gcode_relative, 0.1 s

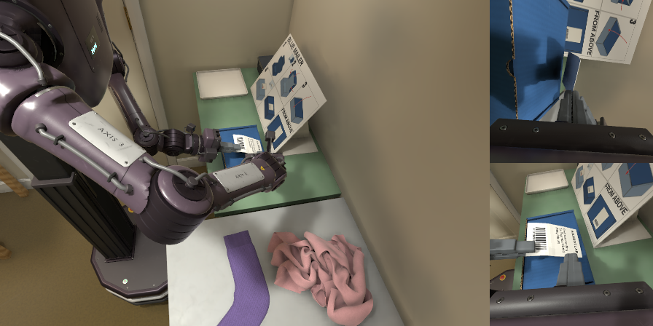R 513 -36 138, 6 79 -61, 100 -7 0, 0. L 441 3 133, 95 6 -31, 31 7 95, 0. Base. Camera 350 -600 855, 12 59 -80, 99 -14 5

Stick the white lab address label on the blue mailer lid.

T1 G91 G1 X-0.1 Y10.1 Z-3.6
T2 G91 G1 X-2.6 Y0.4 Z-7.0 A-1.7 B-0.3 C0.6 S0.0
